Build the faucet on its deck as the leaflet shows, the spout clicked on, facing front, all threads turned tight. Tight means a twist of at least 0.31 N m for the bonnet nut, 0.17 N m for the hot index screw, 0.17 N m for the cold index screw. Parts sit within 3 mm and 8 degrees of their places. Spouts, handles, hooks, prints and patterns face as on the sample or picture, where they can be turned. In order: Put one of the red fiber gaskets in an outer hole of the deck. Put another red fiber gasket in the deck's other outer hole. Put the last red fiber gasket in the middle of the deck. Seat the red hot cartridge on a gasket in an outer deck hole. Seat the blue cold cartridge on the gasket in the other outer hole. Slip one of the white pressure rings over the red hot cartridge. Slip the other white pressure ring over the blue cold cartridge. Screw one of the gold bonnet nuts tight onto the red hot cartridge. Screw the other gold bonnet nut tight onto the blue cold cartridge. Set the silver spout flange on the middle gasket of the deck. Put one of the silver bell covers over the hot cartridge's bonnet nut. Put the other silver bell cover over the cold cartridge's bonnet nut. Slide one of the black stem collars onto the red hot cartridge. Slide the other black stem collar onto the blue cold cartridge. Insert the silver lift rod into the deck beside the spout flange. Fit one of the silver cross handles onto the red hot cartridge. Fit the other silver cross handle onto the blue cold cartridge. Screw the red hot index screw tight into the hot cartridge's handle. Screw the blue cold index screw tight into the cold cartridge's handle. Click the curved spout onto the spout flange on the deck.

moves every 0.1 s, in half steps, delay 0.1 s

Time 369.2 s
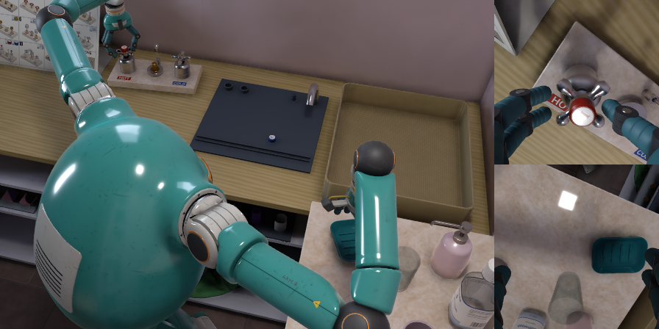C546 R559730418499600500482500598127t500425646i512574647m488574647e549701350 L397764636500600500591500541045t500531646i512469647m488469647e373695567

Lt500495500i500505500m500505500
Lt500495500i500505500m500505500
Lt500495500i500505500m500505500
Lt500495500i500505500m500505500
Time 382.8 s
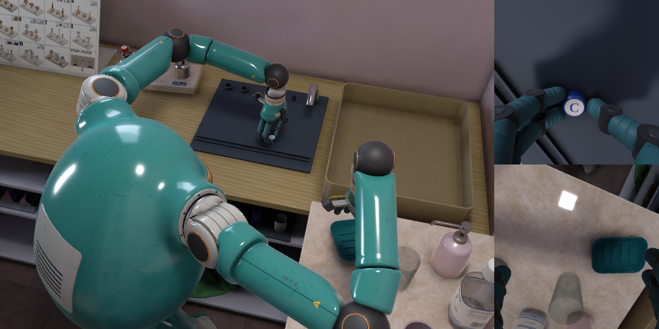C546 R559730418499600500482500598127t500425646i512574647m488574647e549701350 L524788555500600500573500568019t500518646i512482646m488482647e452715570

Lt500498499i500501500m500501500
Lt500493497i500504498m500504498
Lt500488495i500507497m500507497
Lt500486494i500509496m500509496
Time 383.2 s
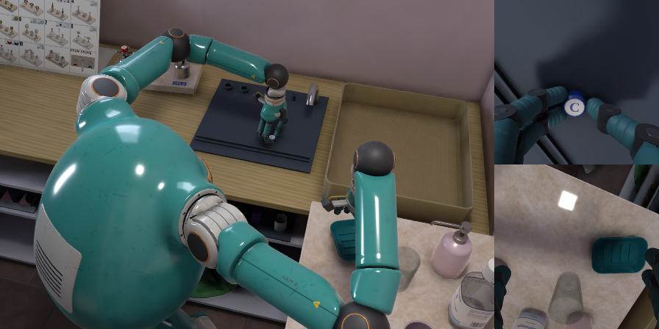C546 R559730418499600500482500598127t500425646i512574647m488574647e549701350 L524788555500600500573500568017t500517646i512483647m488483647e452715570

Lt500487495i500509497m500509497
Lm500510497
hold
hold
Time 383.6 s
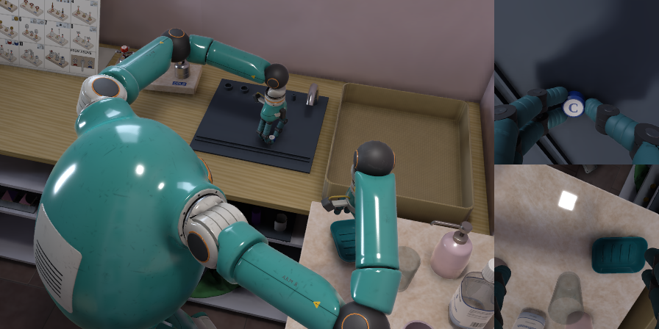C546 R559730418499600500482500598127t500425646i512574647m488574647e549701350 L524788555500600500573500568015t500515645i512483646m488484646e452715570

L500478500
L497452501500498500500
L495424507500482500500
L486410514500466500500
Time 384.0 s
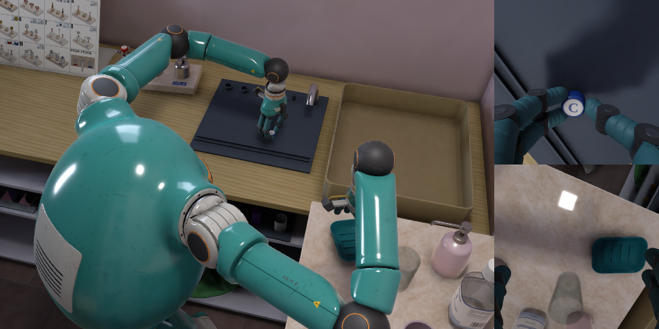C546 R559730418499600500482500598127t500425646i512574647m488574647e549701350 L523778556500600500569500572015t500515645i512483646m488484646e451710571

L472404527500454500500
L457408541500448500500
L445418555498444499500
L434434566497440501500
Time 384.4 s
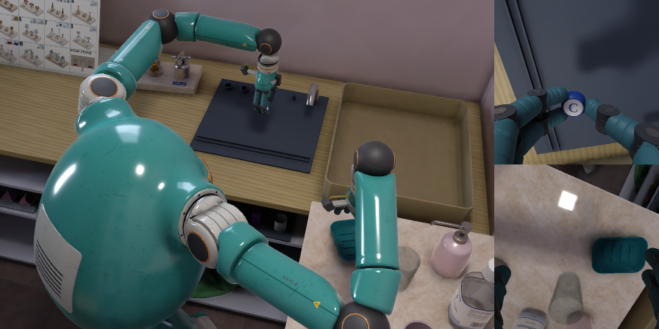C546 R559730418499600500482500598127t500425646i512574647m488574647e549701350 L515758564501600500537499593015t500515645i512483646m488484646e441700575

L427450574499436502500
L422462578499432502500
L419474581500430500500
L417484581500430500500e420480504
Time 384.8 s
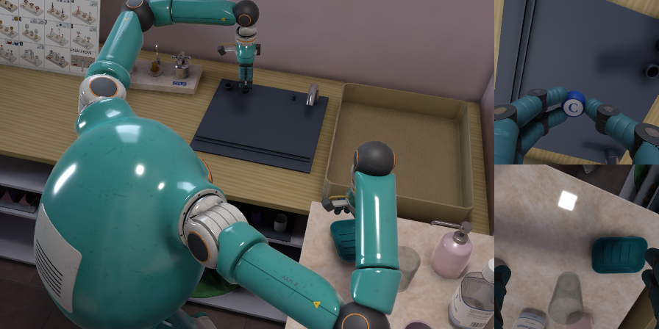C546 R559730418499600500482500598127t500425646i512574647m488574647e549701350 L498750581501600500487500599015t500515645i512483646m488484646e423695578

L417490581499428502500e425482499
L418494583499428502500e434488497
L418500583499428502500e440492495
L418502583500428500500
